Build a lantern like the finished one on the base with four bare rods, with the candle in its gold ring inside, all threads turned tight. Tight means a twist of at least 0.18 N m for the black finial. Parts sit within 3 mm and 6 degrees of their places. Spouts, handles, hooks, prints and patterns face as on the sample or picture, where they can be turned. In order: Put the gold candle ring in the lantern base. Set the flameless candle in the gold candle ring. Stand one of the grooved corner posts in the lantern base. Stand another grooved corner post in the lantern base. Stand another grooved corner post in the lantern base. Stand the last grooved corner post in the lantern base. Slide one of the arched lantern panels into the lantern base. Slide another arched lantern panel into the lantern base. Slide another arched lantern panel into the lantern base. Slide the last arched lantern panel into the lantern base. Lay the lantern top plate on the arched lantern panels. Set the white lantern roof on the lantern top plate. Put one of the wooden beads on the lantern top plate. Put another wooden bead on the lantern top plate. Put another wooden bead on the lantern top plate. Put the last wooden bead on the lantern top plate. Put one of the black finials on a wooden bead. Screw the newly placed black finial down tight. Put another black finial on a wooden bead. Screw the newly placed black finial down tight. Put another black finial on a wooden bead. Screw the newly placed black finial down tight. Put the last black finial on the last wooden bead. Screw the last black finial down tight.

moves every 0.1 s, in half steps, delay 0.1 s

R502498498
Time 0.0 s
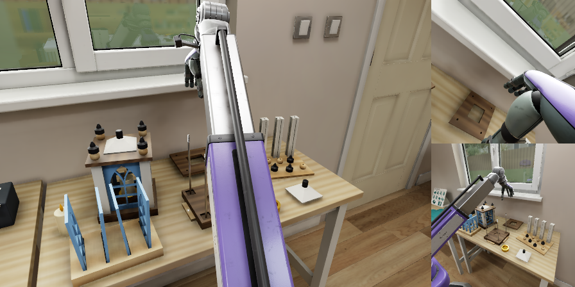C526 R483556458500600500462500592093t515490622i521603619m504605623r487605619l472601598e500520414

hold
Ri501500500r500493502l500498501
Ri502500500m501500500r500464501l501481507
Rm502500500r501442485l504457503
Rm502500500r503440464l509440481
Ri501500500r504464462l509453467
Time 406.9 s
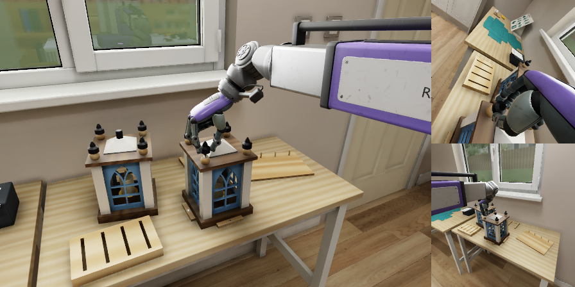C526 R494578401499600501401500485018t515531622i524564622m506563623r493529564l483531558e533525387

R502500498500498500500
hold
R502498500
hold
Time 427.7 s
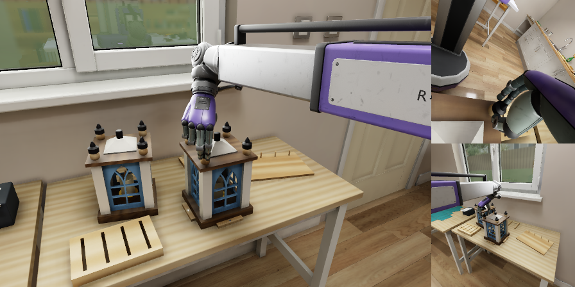C526 R493580401494600500492500400024t515529622i524568622m506566623r492531578l482532570e509527408

R504498498500506500500t500503500m500496500
R504498498500516502500t500499500m500501500
R502498498500528502500i500498501m500501500
R504498498502550504500
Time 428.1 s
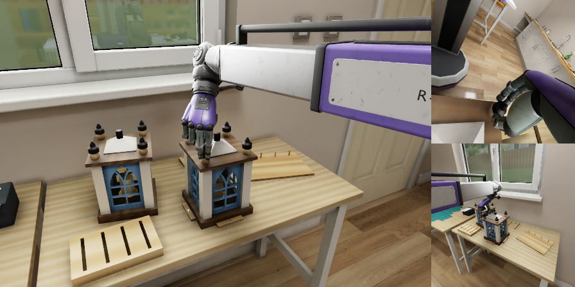C526 R493580401494600501484500401022t515529622i524567623m507565623r492531578l482532570e512527407

R504498498502576504500i500496500
R504498498502598504500i500493499
R502498496502612502500
R502496498500622502500t501505499i499497499m500497499
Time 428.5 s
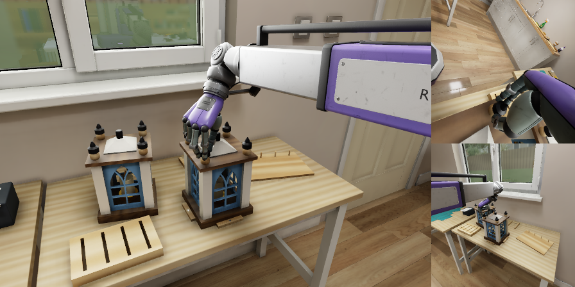C526 R493580401494600505444500417022t515528622i524563623m507565623r492531578l482532570e522527402

R500496500500622502500t501511497i498495499m499494498r500499497l501499498
R500498500498622500500t502517494i498492498m499491496r500499496l502499496
R500498500496622500500t502517494i498490497m499490496r500499496
R502498502494622502500t501516495m500491497r500499496l502500496
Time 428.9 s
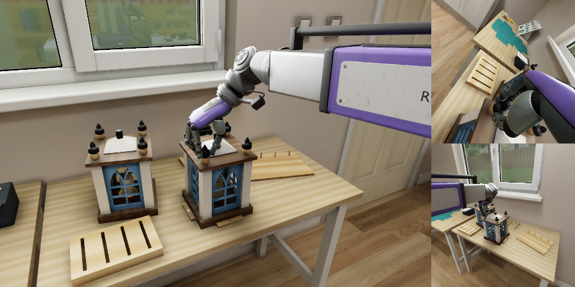C526 R493580401501600506400501496017t515531621i524562623m506564622r492531575l482531567e534527379

R502496502494624504500r500499496l501499496
R504496502494622506500r500499496l501499496
R504498502496620506500r500499496l501499496
R504498500496618508500r500499496l501500496
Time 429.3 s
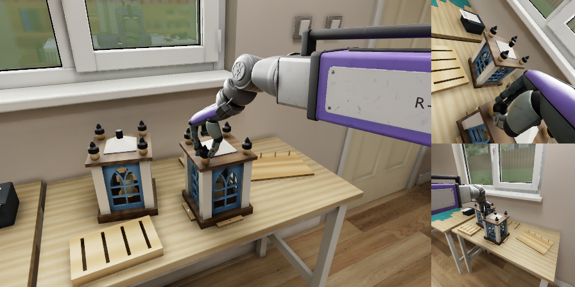C526 R493580401501600500430501571017t515531621i525562623m506564623r492529571l483530562e529527362

R502498500498620508500m500492497r500499496
R504498500500622508500r500499496l500500498
R504496500502622508500
R504496500502624506500r500500497l500501499
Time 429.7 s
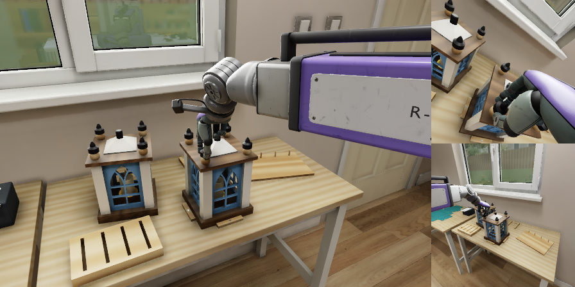C526 R493580401494600500504500600017t515531622i525562623m506564623r492528567l483530558e514527355

R504498498502622504500
R502498498500624502500
R502498498500624500500r500501498
R500498498496624498500
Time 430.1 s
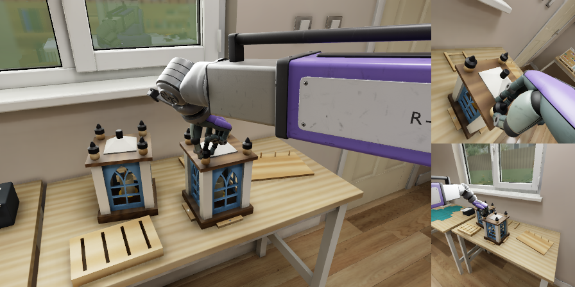C526 R493580401493600507576501565017t514531622i524562622m506564623r492528565l483531557e495528362

R500498498494624498500
R500496500492602498500
R502496498494558498500
R502496498
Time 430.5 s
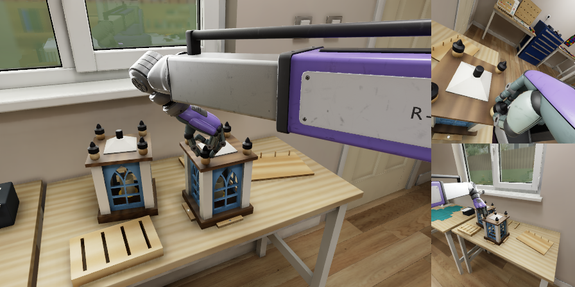C526 R493580401499600508600501501017t514531622i524562622m506564623r492529565l483531557e485528376

R502496496498504500500
Rt503514495i498491498m500493497r499500498
Rt503515495i498490498m500492497
Rt502512496i498492498m500493498
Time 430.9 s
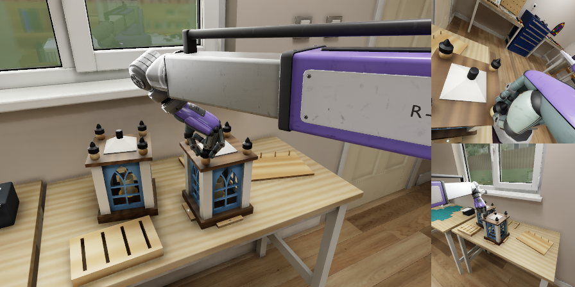C526 R493580401501600507600500492017t514531622i525562623m506564623r492529564l483531557e484528379

Rt500505498i499497499m500498499r500500499
R502498498500498500500t499500500i500501500m500501500r501500500
R502498498500494500500t499500500
R502498498500488500500t500499500i500501500m500501500
R502498498500472500500i500501500m500501500
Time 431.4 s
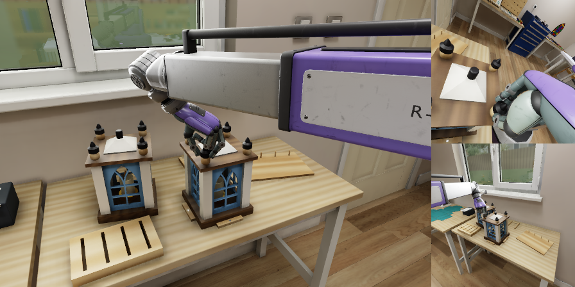C526 R493580401501600507600500494020t514529622i525563623m506565623r493529565l483531557e484528379

R502498498502452500500t500497500i500504500m500503500
R504498498502424502500t500496500i500507500m500505500
R504498500502400502500i500504499
R506498500502386502500i499501499m500501500r499501504l499501504
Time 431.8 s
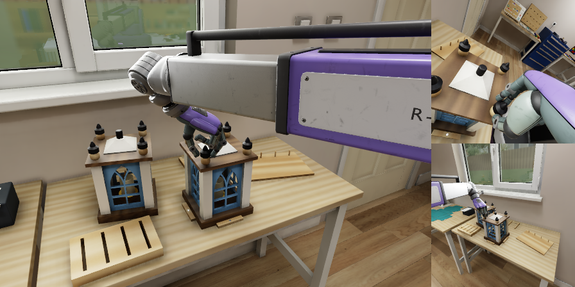C526 R493580401497600507594500533028t514526622i525569624m506570623r493529565l483531557e491528366

R504498498502382500500t501499500i499500499r499501506l499500508
R504498498500382500500l500500510
R502498500500382498500r499500506l500500505
R502496502500380496500r499500505l500501502
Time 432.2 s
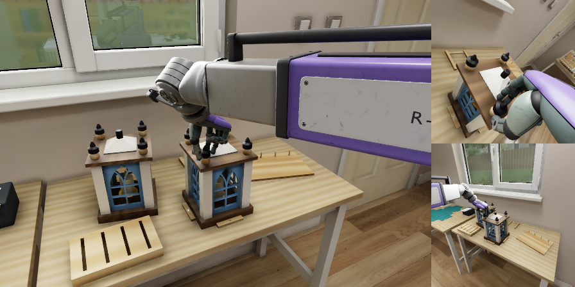C526 R493580401494600502542501591030t515525622i524569623m506570623r492530571l482531565e509527356

R502496500500382494500r500501504l500501502
R502496500502380494500i500501500r500501503l500501502
R502498500504382494500r500501503l500501504
R504498502506382496500
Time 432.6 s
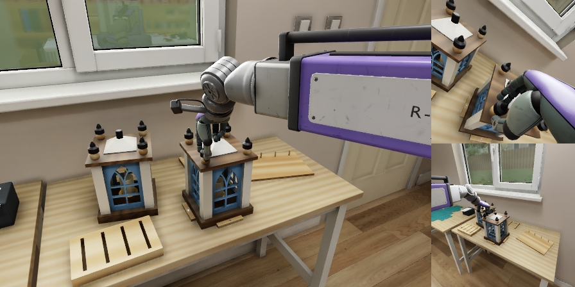C526 R493580400499600499463501593030t515525622i524570623m506570623r492531577l482532567e525527359

R502496502506380496500l500500503
R502496502506380498500l500500501
R502496500506382500500
R502498500506380502500
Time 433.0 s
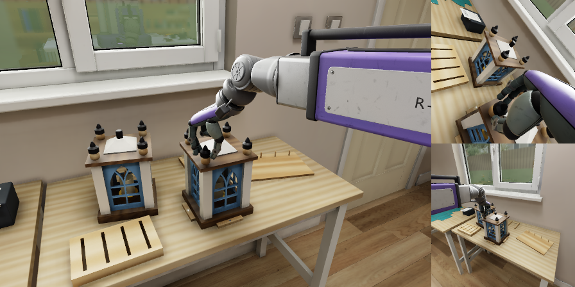C526 R493580401503600503412501547030t515525622i524570623m506570623r491531579l482532570e532527369

R502498500506380502500
R504498500502380502500
R504496500500382502500
R504496502498382502500
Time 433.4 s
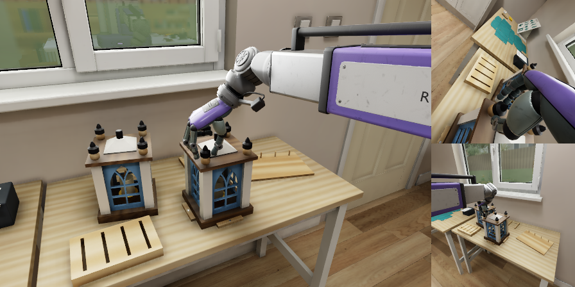C526 R493580401498600509405501467030t515525622i524570623m506570623r491531579l482532570e532527387

R502498502496380500500
R502498502496380496500
R500496502496386494500
R502496502496420494500
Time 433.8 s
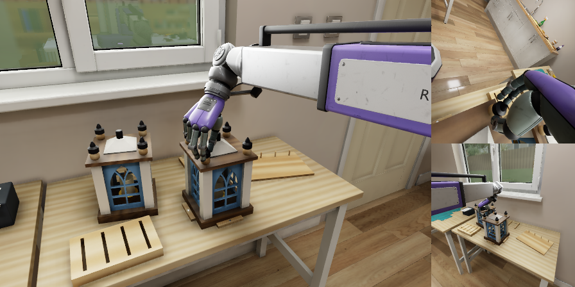C526 R493580401492600504467501406030t515525622i524570623m506570623r491531579l482532570e514527406

hold
R504496500498492498500
hold
hold
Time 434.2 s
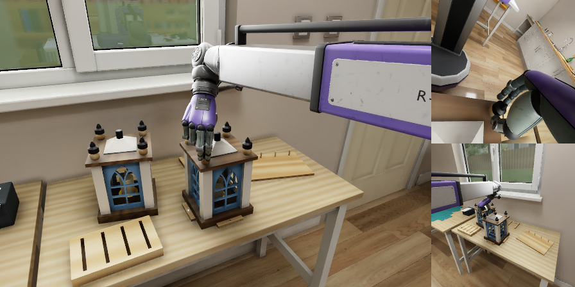C526 R493580401494600500492500400030t515525622i524570623m506570623r491531579l482532570e509527408

hold
Rt500501500i500501500m500498500
Rt500505500i500498500m500495500
R502498498500502500500m500495500
Rt500504500m500495500
R504498500500504502500t500504500i500497500m500495500
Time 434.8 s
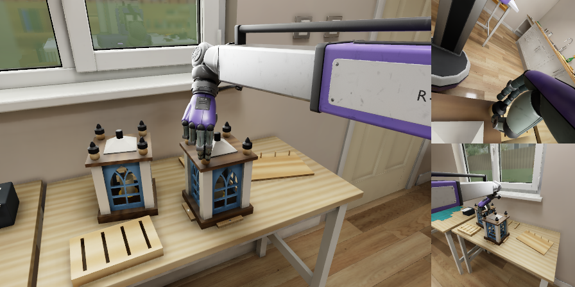C526 R493580401494600500492500400023t515529622i524569623m506565623r491531579l482532570e509528408

R504498500500510502500t500499500m500495500
R504498498500522502500m500499500
R502498498502538502500i500497500m500500499
R504498498502564502500
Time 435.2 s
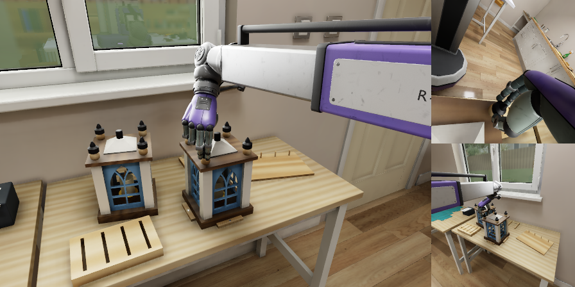C526 R493580401493600501481500402022t515528622i524566623m506563624r491531579l482532570e513527407

R504498498502588504500i500497500
R504498496502606504500i500497500
R502498498502618502500i500497500
R502498498500622502500t501507498i499499499m500496498r500500498l501500500
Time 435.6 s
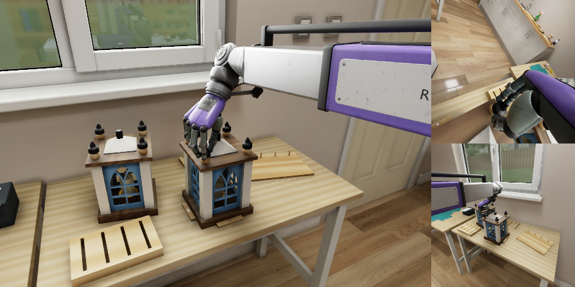C526 R493580401495600506428501430022t515528622i524563623m506565623r491531579l482532570e528527396

R502498500498622500500t501514496i498495499m500493498r500499496l501499497
R502498500496622500500t502519494i498492498m500491497r500499496l502499496
R500498498496624502500r500499496l502499496
R502498498496622504500i499490497m499490496r500499496l502499496
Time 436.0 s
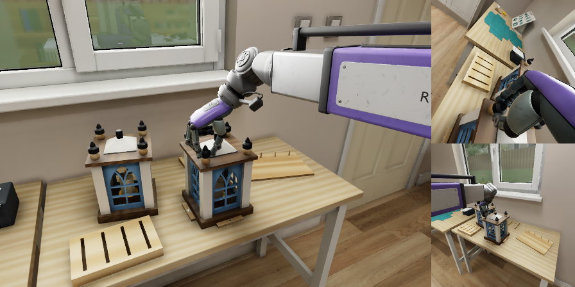C526 R493580401501600505400501507018t514530622i524563623m506563623r492530575l483531567e534527376

R502498500494622504500t503517494r500499496l501499496
R502498500494620506500r500499496l501499496
R502498500496620508500i498491498r500499496l501499496
R502498498498620508500r500499496
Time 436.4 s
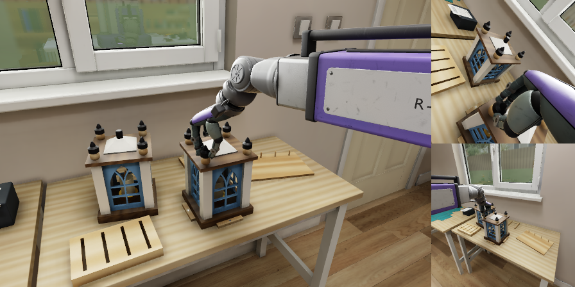C526 R494580401500600499437501578017t514531621i524563623m506562623r492529571l484530561e528527361

R502498498498620508500r500499496l500500498
R502498498500622508500r500499496l500501499
R502498498502624506500
R502498498504626502500r500500497l500501499
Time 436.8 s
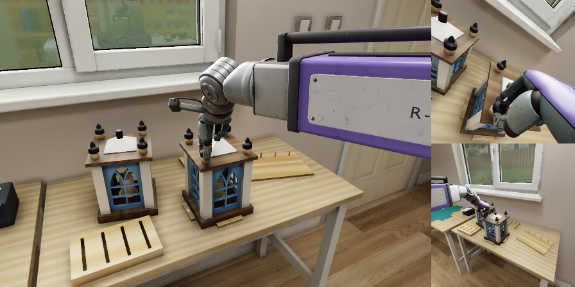C526 R494580401493600500513501599017t514531621i524564623m506562622r492528567l484530558e513527355

R500498498502624500500
R500498498502622500500
R500498500500622498500
R500498500496624496500r500501498
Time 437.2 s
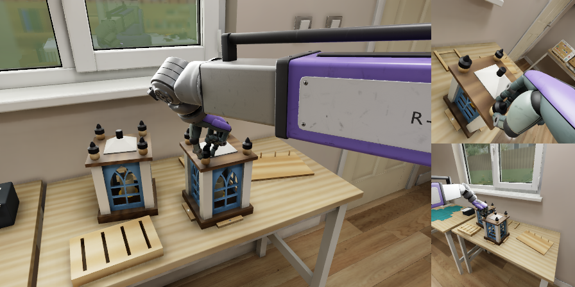C526 R494580401493600506576501565017t515531622i524564623m505562622r492528566l483531557e497528360

R500498500494618498500
R500496500496580498500
R502496500496538498500
R502496500
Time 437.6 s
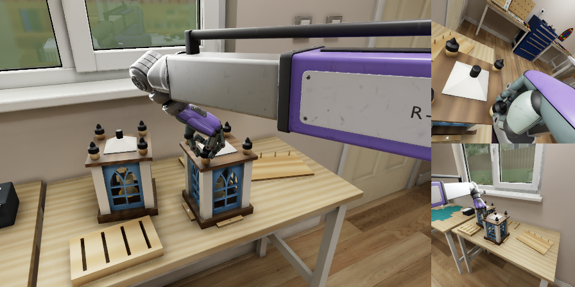C526 R493580401500600507600501496017t515531622i524563623m505562622r492529565l483531557e485528378

Rt501514496i499492498m500493498r499500498
Rt501511496i499493498m500494498
hold
hold
Ri499494499
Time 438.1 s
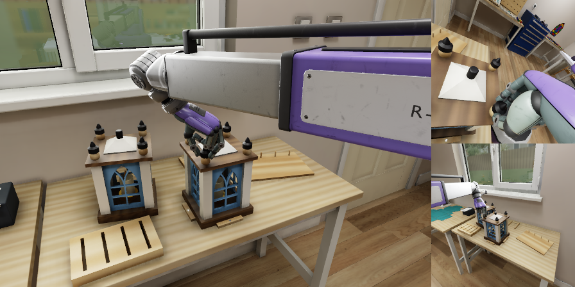C526 R493580401500600506600500492018t514530622i524563623m505562623r492528564l483531557e484528379

R502496500
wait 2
Rt500507498i500496499m500497499r500500499
R504496500502498500500t500501500i500499500m500499500r500500499
R504496500502494500500t500499500i500501500m500501500r499500500l499500500
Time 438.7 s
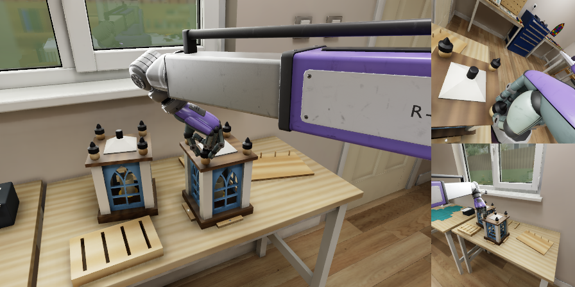C526 R493580401501600506600500493019t514529622i524564623m505563623r492528565l483531557e484528379

R502498500502488500500r499500500l499500500
R502498500502470500500t500500499i500502500m500501500r500500499l501500500
R502498500502450500500t500499500m500501500r501500500l501500500
R504498498502418502500t500496500i500504500m500504500
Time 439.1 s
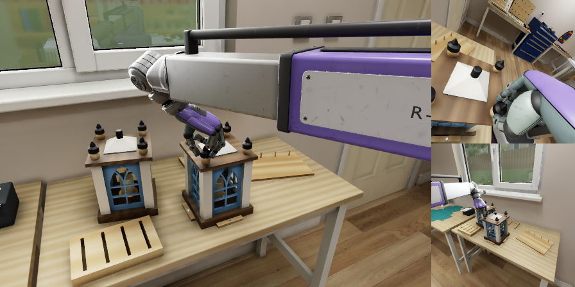C526 R493580401499600507599500512022t514528621i524566623m505564623r492528565l483531556e486528374

R506498498502392502500m500505499
R506498498502376502500t500498500
R504498500502372500500t501500500m500503500r499501505l500499505
R502498500500370498500i500501500r499501506l500499507
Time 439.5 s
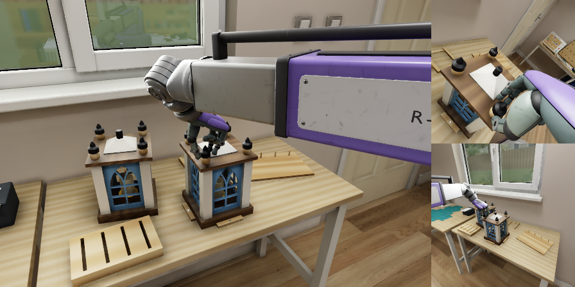C526 R494580401494600505570501572030t514525622i524569623m505569622r492528565l483531556e496528362

R502498500500372498500m501501500r500500506l500501507
R502498500500374496500m501500500r500502507l500501505
R502498500502376494500l500502508
R502496500502380494500r499502505
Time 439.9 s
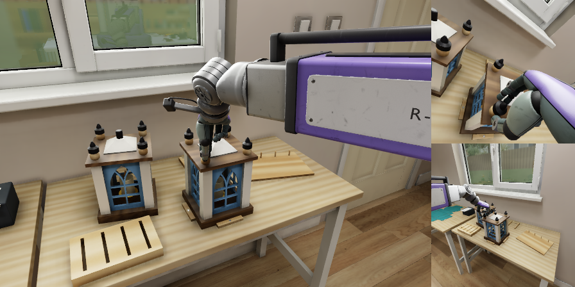C526 R493580401498600499480501598030t515525622i524570623m506570623r492530575l482531566e521527357

R502496502504382494500l500501503
R502496502506382496500l500501502
R502498500506378498500
R502498500506376498500
